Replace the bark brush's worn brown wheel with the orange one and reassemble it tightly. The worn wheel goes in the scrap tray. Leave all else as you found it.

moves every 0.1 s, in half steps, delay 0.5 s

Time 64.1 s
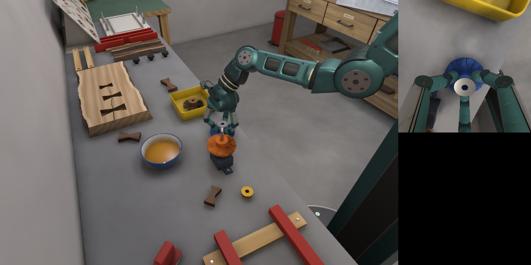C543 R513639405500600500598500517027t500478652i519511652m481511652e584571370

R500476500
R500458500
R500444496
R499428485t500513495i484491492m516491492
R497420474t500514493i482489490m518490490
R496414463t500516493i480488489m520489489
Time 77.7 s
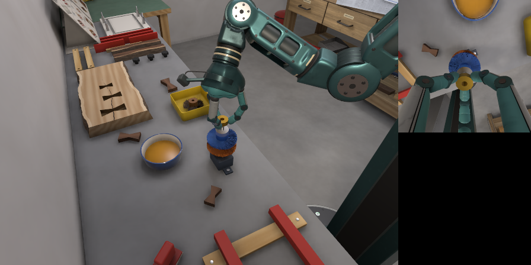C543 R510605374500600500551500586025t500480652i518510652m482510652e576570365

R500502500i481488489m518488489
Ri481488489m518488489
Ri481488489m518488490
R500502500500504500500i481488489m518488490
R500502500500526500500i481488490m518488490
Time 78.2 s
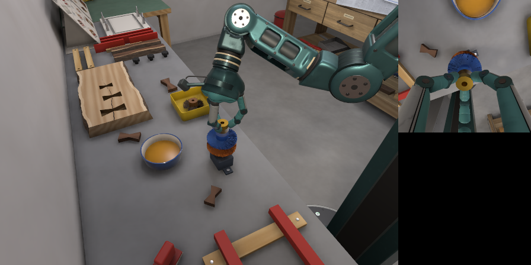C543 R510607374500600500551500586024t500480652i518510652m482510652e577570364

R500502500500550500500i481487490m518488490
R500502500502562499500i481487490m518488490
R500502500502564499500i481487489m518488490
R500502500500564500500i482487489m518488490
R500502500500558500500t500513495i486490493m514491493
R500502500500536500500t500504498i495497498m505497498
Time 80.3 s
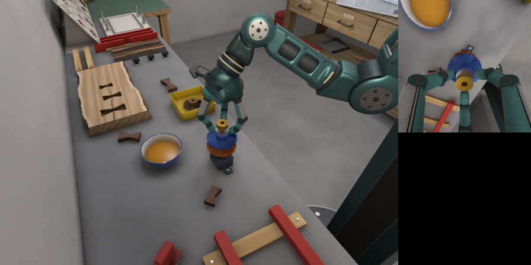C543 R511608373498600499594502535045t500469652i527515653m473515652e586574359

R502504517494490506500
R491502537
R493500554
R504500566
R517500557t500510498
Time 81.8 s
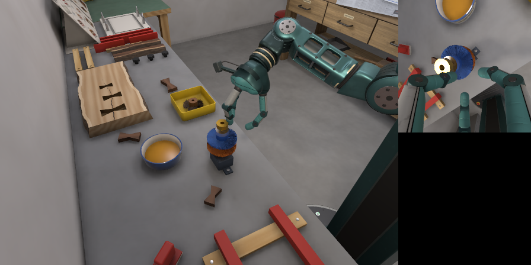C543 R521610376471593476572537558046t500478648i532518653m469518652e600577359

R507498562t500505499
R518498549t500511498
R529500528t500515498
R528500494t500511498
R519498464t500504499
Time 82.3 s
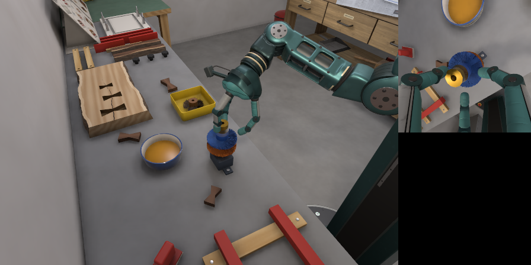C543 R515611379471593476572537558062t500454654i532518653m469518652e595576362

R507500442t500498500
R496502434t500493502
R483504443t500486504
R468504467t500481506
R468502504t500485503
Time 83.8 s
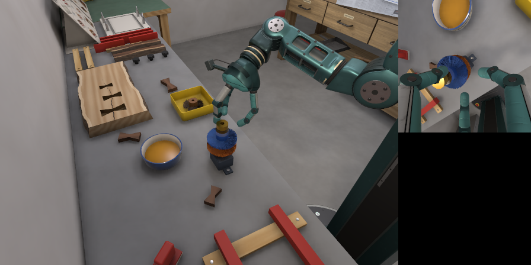C543 R516611385471593477572537558058t500460653i532518653m469518652e594575365

R471504463t500480506
R468502504t500484503
R479502537t500496500
R495500557t500503499
R507498562t500505499
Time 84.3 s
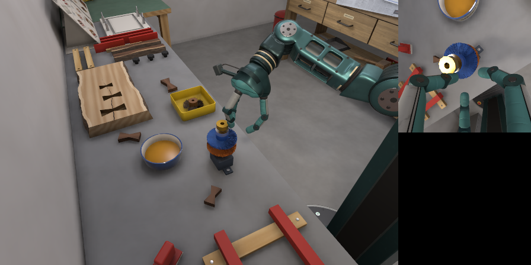C543 R520611374471593476572538558050t500472650i532518653m469518652e600577358

R518498549t500511499
R529498528t500515498
R528500494t500511498
R519500464t500504499
R505502443t500498500
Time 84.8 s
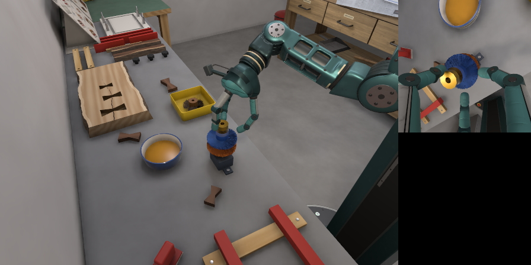C543 R514612380471593476572537558063t500452654i532518653m469518652e595576362

R496502434t500493502
R483504443t500486504
R469502464t500481506
R468502504t500485503
R479502532t500497501
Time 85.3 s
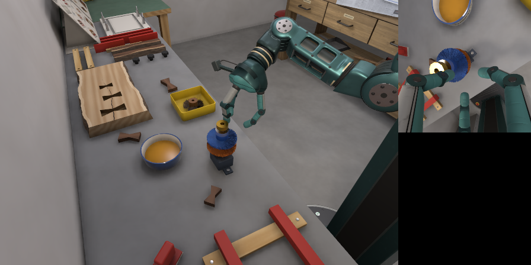C543 R520611382471593477572537558050t500473650i532518653m469518652e597576362

R492500532t500503499
Rt500505499
Rt500507499
Rt500509498
R503498505t500510498
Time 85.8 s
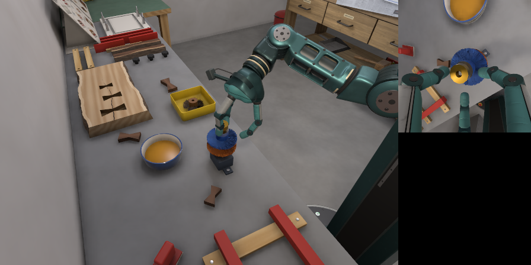C543 R515612374471593477572537558059t500459653i532518653m469518652e598577359

R507498530t500510498
R511498553t500510498
R520498553t500514497
R532500530t500517496
R531498494t500510497
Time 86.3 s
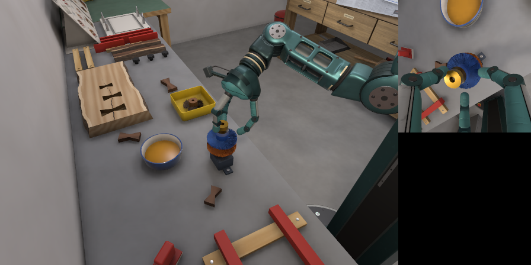C543 R514612377471593477572537558059t500459653i532518653m469518652e596576361

R520498462t500498501
R504502441t500493502
R491502437
R480504447t500485504
R470502471t500481505
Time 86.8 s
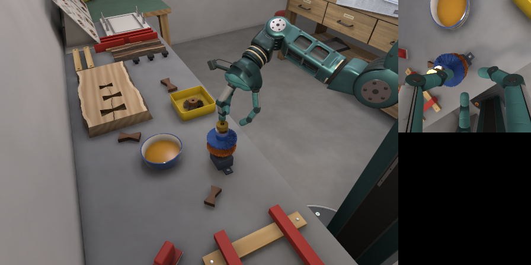C543 R518612386471593476573537558052t500470651i532518653m469518652e595575365

R472502506t500486503
R481502536t500498501
R495500557t500503500
R507498562t500505499
R519498551t500511498
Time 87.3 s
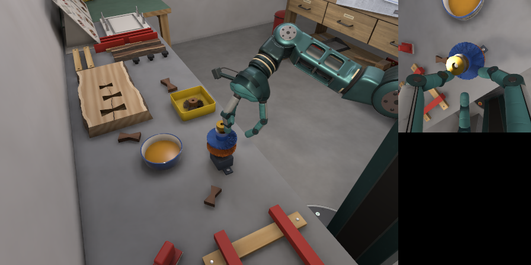C543 R518611372471593477572537558056t500464652i532518653m469518652e599577358

R529500528t500514497
R528500494t500511497
R519498464t500503499
R505500443t500499501
R494502435t500493502
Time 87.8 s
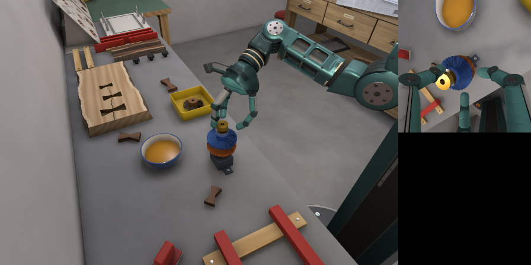C543 R515612384471593477572537558060t500458654i532518653m469518652e594575365

R483504443t500486505
R470504466t500480506
R468502504t500484504
R479502537t500497500
R495498557t500503499
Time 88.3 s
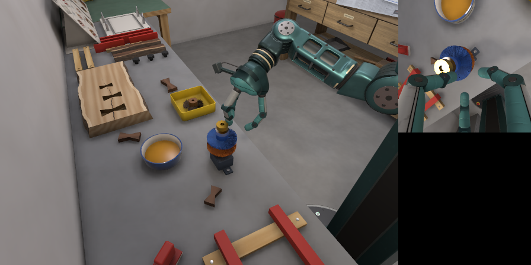C543 R520611377471593477573537558046t500479648i532518653m469518652e600577359

R508498561t500505499
R520498553t500511498
R533498535t500514497
R544498506t500511498
R543498479t500502500
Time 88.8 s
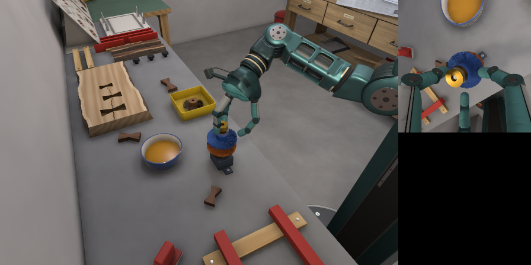C543 R515612377471593476572537558060t500457654i532518653m469518652e597576360

R527500444t500498501
R503502421
R472502436
R451500470t500499500
R456500511
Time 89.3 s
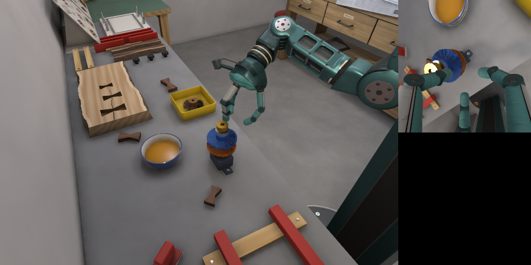C543 R522612386471593477572537558054t500467652i532518653m469518652e596576364

R474500539
R494500556
R504498566
R513496566t500511498
R525498559t500519497
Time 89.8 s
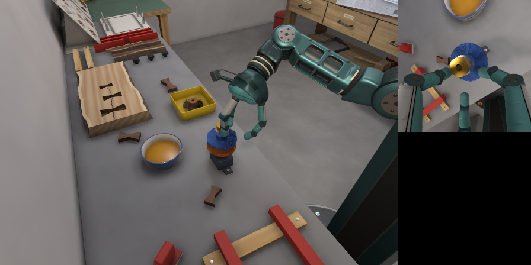C543 R516612373471593477572537558056t500464652i532518653m469518652e598577359

R545502528t500524496
R554500486t500518496
R534496441t500501500
R505498413t500495502
R469502430t500494502
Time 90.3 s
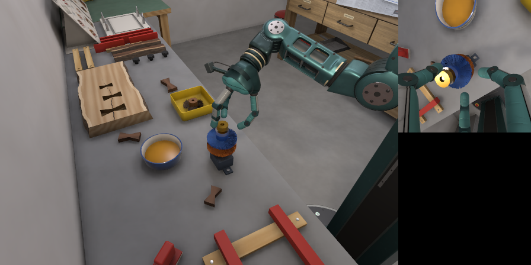C543 R516612385471593477572537559062t500454654i532518653m469518652e594575365

R448504472
R455502513
R474498535502494499500
R476490518516468487500
R467484490531440474500t500501499i497498500m502499500
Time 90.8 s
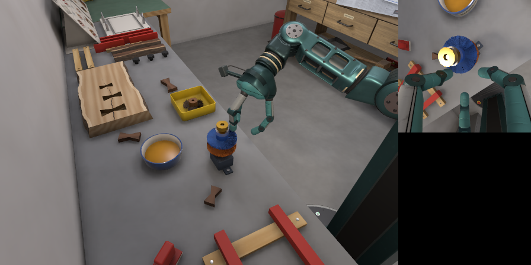C543 R523612374471593477572537558054t500466652i532518653m469518652e602577358

R470480482541426471500t500505499i495497499m504498499
R482484487541428475500t500513496i484491494m516491494
R494490494526454486500t500501500i499499500m501499500
R501494497t500503501i498499501m501499501
Rt500500502i501501503m499501503
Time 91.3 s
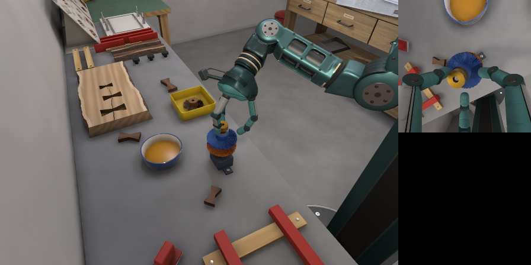C543 R512611375485597483559523577056t500463652i531518653m469518652e586573365

Ri498499501
Rt500504500i496498500m503498500
Rt500505500i496498500m504498500
Ri496498500m504498500
Rt500504500i496498500
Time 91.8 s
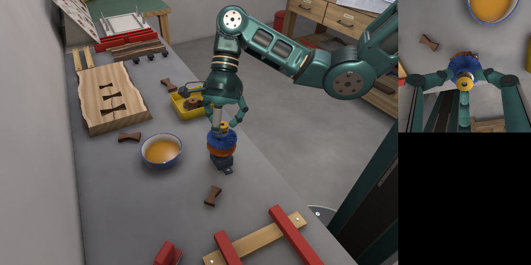C543 R510608373500600500531500595042t500469652i525514652m475515652e574569365

Rt500505500i496498500m504498500
Ri499500500m504498500
Rt500505500m504498500
Rt500509496i487492493m511494494
Rt500520489i472484482m526485483
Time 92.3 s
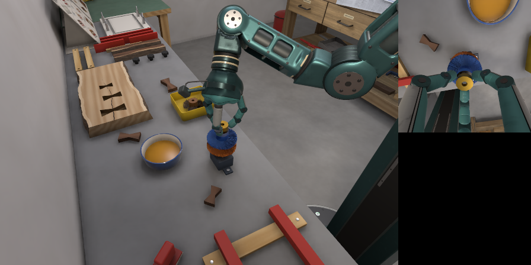C543 R510609373500600500531500595031t500475652i520512652m479512652e575569366

Rt500523486i468482478m530483478
Rt500522488i470483480m529483480
Rt500524486i467481476m533481476
Rt500527484i464480472m536480472
Rt500530481i461478468m539478468
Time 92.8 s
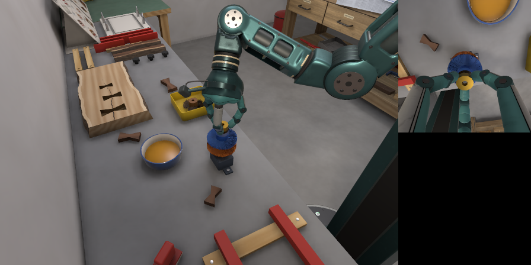C543 R510608373500600500531500595026t500480652i519511652m482511652e575569366

R502498499500504500500m539478467
R503498501500522500500i462478468
R503498501500544500500m539478467
R503498501500554500500
R502498499500558500500
R502498499500558500500
R499498498501558502500i463479469m537479468
R496498497501558502500t500533480i463479470m536480470
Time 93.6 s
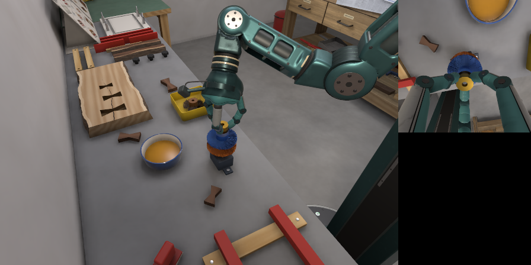C543 R510609373500600500536500593023t500481651i517510651m482510652e575569365

R495498498501560502500
R496498502502560499500i461478468m534481471
R500500504500562500500
R503500505500562500500t500528482i458476466m535480471
R504500500498556501500m539479469
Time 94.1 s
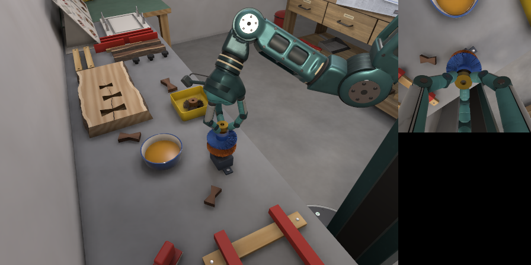C543 R511609374500600500576500565023t500478652i517510651m484509651e582572362

R504500495500538500500t500527483i463479468m541477468
hold
Rt500531481i464480470m540478467
Ri464480470m538479468
Rt500525486i471484479m531483478
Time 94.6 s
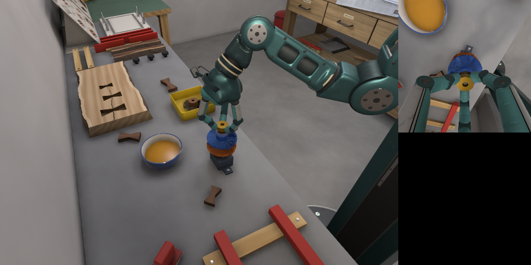C543 R510608374500600500598500520023t500483650i516509652m480512652e586574358

Rt500509497i489494495m512493495
Rt500499500i501500500m500500501
Rt500499500m499500500
Rt500499499i501501499m499501499
Rt500498500i501500499m499501499
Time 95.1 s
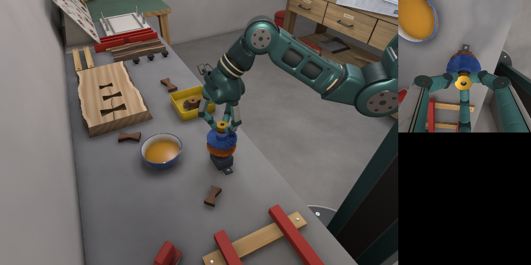C543 R511608374500600500600500505023t500479651i515509651m482510651e587574357

Rt500494500i505503499m496503499
Rt500493501i509505500m493504500
Ri510506501
Rt500497501i505503501m496502501
R500500500500496500500t500497501i503502501m497502501
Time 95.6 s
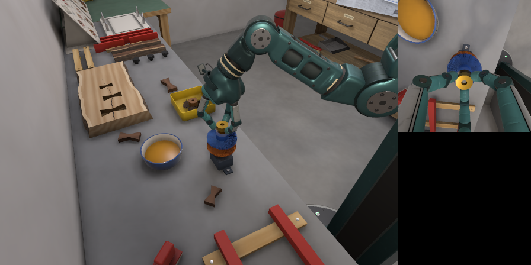C543 R510608374500600500600500504028t500477651i519511652m480512652e587574357

R503500501500470500500t500497500
R503500501500444500500
R500500500500432500500
R498500501500428500500
R498500501498428501500
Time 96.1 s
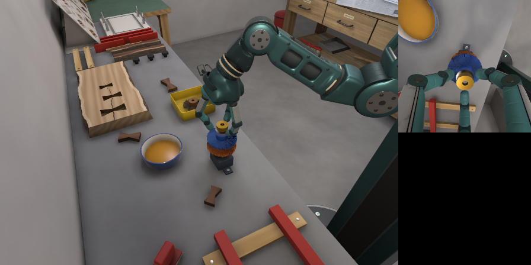C543 R510608373500600500600500503046t500470652i528516652m473515652e587574357

R500500500498430501500t500502500i497499500m502499500
R500500500500430500500t500503499i495497498m505497498
R500500500500434500500t500511497i486492495m515492495
R498500501499458498500t500502500i497498499m503498499
Rt500507498i491495497m509495497
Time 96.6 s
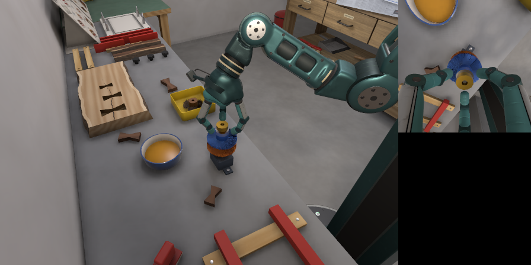C543 R511608373500600501587500549050t500467652i529517653m471517653e584573360

Rt500496502i507504503m493504503
Ri506503502
Rt500498502i505503502m495503502
Rt500504501
Rt500505500i501500500
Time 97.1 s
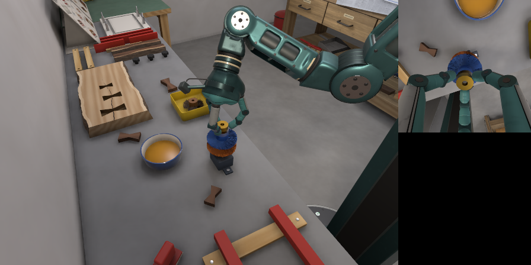C543 R510609374500600500546500589031t500474651i520512650m480511650e577570364

Rt500505500
Rt500506500
hold
Rt500505500
Rt500508496i490494496m510494496
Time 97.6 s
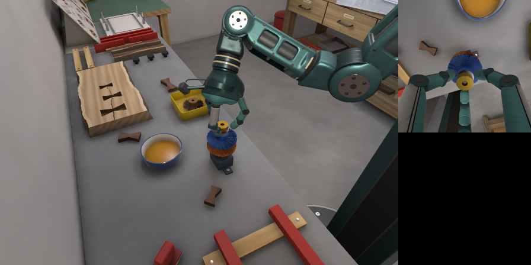C543 R510609373500600500546500589040t500473653i525515652m475514652e577570365

Rt500519490i476486488m525486487
Rt500529481i465480476m536479475
Rt500531479i467481475m534480473
Rt500530480i468482476m534480474
R504496503501504502500i469482477
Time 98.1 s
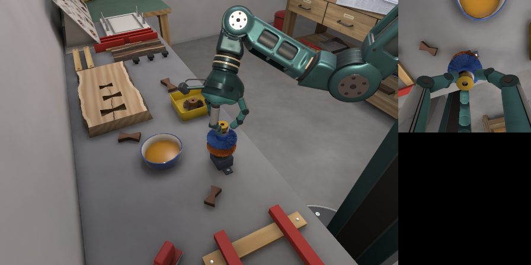C543 R510609373500600500546500589036t500480653i526515652m475514652e577570365

R504496503501522502500t500529481
R504496503500542500500
R504496503500552500500
R504498503500556500500
R501498502501556502500
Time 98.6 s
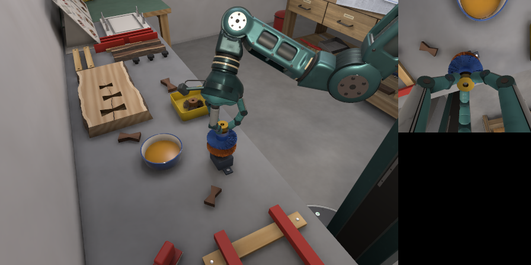C543 R510609373500600500546500589023t500483651i518510649m481511650e577570364

R500498504503556501500t500530480m531481476
R500498504502558499500i466480475m529482477
R502498508500558500500
R503498510500558500500t500527482i464479473
R505498509500554500500
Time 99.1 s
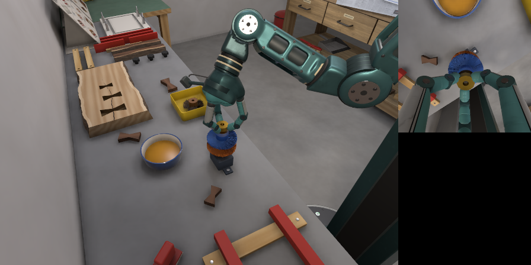C543 R510609373500600500578500562022t500482651i520511650m484509649e582573361

R506500503500538500500t500527483i466480473m533480474
Ri468481474m536479472
hold
Rt500524485
Rt500518490i473484482m529483481
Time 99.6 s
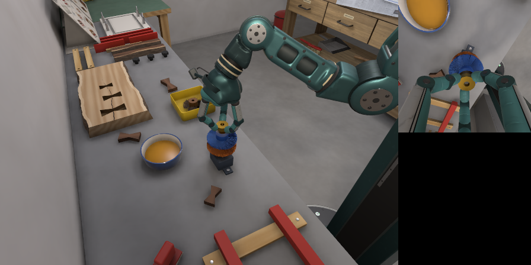C543 R510609373500600500597500524023t500484650i519511650m481511650e586574359

Rt500505497i490494495m511494495
Rt500499500i499500500m500500501
Rt500498500i501500500m499501500
R512500500t500498500m499501500
Rt500499499i501500499m498501499
